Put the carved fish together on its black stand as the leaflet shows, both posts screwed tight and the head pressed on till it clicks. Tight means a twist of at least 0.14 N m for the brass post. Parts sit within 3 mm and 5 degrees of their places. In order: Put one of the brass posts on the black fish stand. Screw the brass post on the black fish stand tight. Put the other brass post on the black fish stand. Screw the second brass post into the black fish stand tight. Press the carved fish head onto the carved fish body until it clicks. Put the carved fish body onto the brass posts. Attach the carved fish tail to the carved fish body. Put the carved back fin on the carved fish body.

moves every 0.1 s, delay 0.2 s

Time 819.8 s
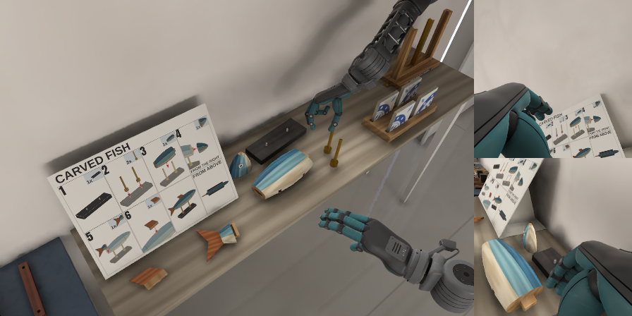C549 R571705462492593463403501523038t515520624i524574626m506573625r490540566e651624541 L553674356442562552559576475096t515512623i521394624m504394625r487393622e682662327

L488506528497508501500
L491506525497507500500
L492506523497506500500
L491507525496506501500
L490507528495508501500
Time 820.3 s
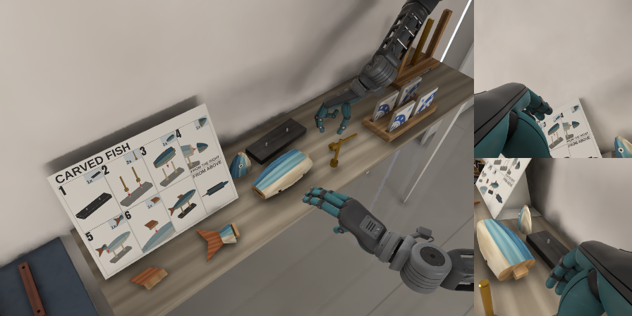C549 R575709465492593465403500523038t515520624i524574626m506573625r490540566e653623541 L548677369448564556554576464096t515512623i521394624m504394625r487393622e672664328

L490508528495508501500
L491508526495507501500
L491509529495508501500
L491510531494509501500e474497499
L494507520495506501500e482496495
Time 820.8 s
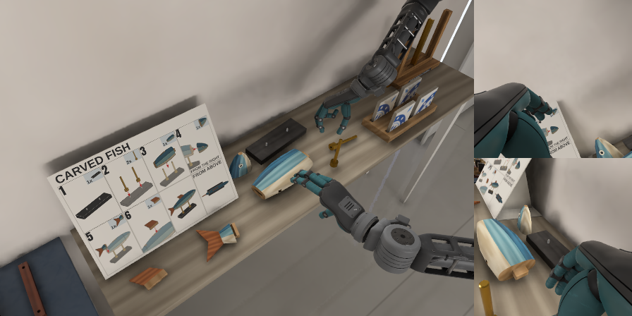C549 R575709465492593465403500523038t515520624i524574626m506573625r490540566e653624541 L543682384454568557547573450096t515512623i521394624m504394625r487393622e661664330

R500500500 L498502506498502500500
hold
hold
hold
hold
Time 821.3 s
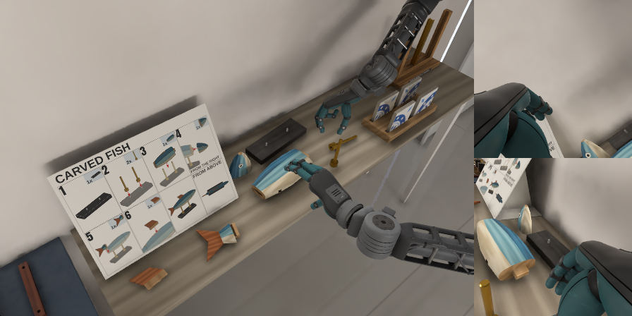C549 R575709465492593465403501523038t515520624i524574626m506573625r490540566e653623541 L541684391458571556542571443096t515512623i521394624m504394625r487393622e656663329

R500502492501494500500
R500502485501489501500
R500502484500489501500
R501502486500490500500
R501502487500490500500
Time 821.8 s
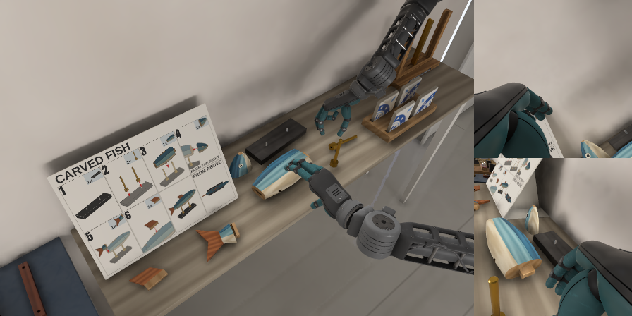C549 R575709461495594465401499513038t515520624i524574626m506573625r490540566e651625540 L541684391458571556542571443096t515512623i521394624m504394625r487393622e656663329

R501501487500490500500
R501502485500489500500
R501502484500488500500
R500501489500492500500
hold
